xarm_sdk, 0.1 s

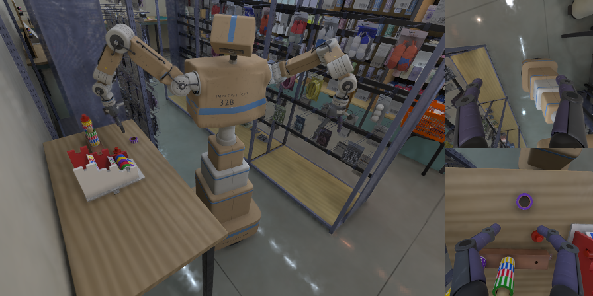R -146 -576 106, -3 14 -99, 98 20 -1, 65, tips 0 -41 146, 0 41 146. L 453 280 235, 0 0 -100, 0 -100 0, 126, tips 0 75 146, 0 -74 147. Base. Camera 1016 -545 772, -71 37 -60, 42 90 5
right.set_servo_cartesian([-145.7, -575.8, 105.8, -179.7, -8.2, 101.2])
right.set_gripper_position(436)
right.move_thumb(0.0, -40.7, 146.1)
right.move_index(0.0, 40.6, 146.4)
left.set_servo_cartesian([453.2, 279.9, 234.6, -179.9, 0.1, 0.0])
left.set_gripper_position(850)
left.move_thumb(0.0, 74.5, 146.0)
left.move_index(0.0, -74.0, 146.6)
base.move(0.0, 0.0, 0.0)

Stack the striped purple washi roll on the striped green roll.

right.set_servo_cartesian([-144.0, -564.3, 96.5, -179.6, -8.8, 110.7])
right.move_thumb(0.0, -40.9, 146.2)
right.move_index(0.0, 40.3, 146.4)
left.set_servo_cartesian([452.9, 279.7, 234.6, -179.9, 0.1, 0.0])
base.move(-0.2, -0.1, 0.0)
